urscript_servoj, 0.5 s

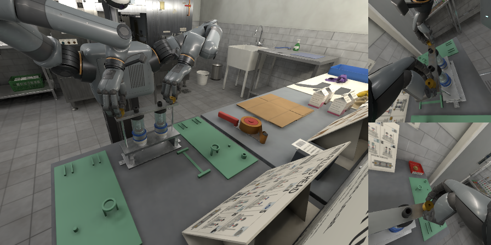R joints 132 68 -97 136 -84 94 -49, 353 -103 242, 7 2 -100, 73 -68 3, 25, tips 17 27 123, 25 69 125, 6 69 124, -13 40 66. L joints 131 104 -124 135 -53 48 149, 354 107 241, 0 0 -100, -34 94 0, 25, tips 17 -27 123, 25 -68 124, 6 -68 124, -13 -40 66. Torso joints 585. Base. Camera 891 -209 527, -68 49 -55, 56 83 4
servoj([2.2971, 1.1849, -1.6976, 2.3747, -1.4732, 1.6421, -0.8532]) # right
rq_move(187) # right
set_thumb([0.017, 0.027, 0.123]) # right
set_index([0.025, 0.069, 0.125]) # right
set_middle([0.006, 0.069, 0.124]) # right
set_ring([-0.013, 0.040, 0.066]) # right
servoj([2.2930, 1.8136, -2.1642, 2.3580, -0.9260, 0.8340, 2.5952]) # left
rq_move(189) # left
set_thumb([0.017, -0.027, 0.123]) # left
set_index([0.025, -0.068, 0.124]) # left
set_middle([0.006, -0.068, 0.124]) # left
set_ring([-0.013, -0.040, 0.066]) # left
set_torso([0.585])
set_base([0.000, 0.000, 0.0000])

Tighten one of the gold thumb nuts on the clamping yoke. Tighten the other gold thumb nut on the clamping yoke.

servoj([2.2759, 0.9293, -1.8609, 2.0370, -1.0554, 1.8332, -0.1005]) # right
rq_move(233) # right
set_thumb([0.018, 0.034, 0.122]) # right
set_index([0.025, 0.062, 0.124]) # right
set_middle([0.006, 0.066, 0.124]) # right
set_ring([-0.013, 0.040, 0.060]) # right
servoj([2.1014, 1.4726, -2.0443, 2.0860, -0.5090, 1.2246, 1.5316]) # left
rq_move(234) # left
set_thumb([0.018, -0.038, 0.120]) # left
set_index([0.024, -0.061, 0.123]) # left
set_middle([0.006, -0.063, 0.122]) # left
set_ring([-0.013, -0.040, 0.061]) # left
set_base([0.000, 0.000, 0.0003])
